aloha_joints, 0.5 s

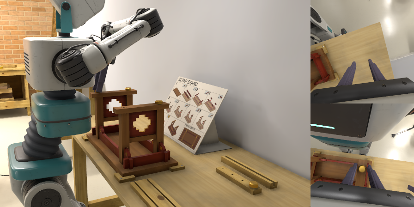R joints 118 -6 -91 96 -48 81 98, 221 109 251, -26 0 -97, 1 100 0, 41. L joints 101 95 -93 125 -87 97 20, 311 419 159, 0 1 -100, 17 98 1, 49. Torso joints 339. Base. Camera -170 -1189 494, 45 86 -22, 89 -46 1
[1.760, 1.654, -1.627, 2.182, -1.512, 1.692, 0.357, 0.38, 2.053, -0.105, -1.590, 1.669, -0.836, 1.417, 1.715, 0.32, 0.339, 0.000, 0.000, 0.000]

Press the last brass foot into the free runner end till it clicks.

[1.760, 1.654, -1.627, 2.182, -1.512, 1.693, 0.357, 0.38, 2.056, 0.040, -1.550, 1.569, -0.837, 1.640, 1.444, 0.32, 0.339, 0.000, 0.000, 0.000]
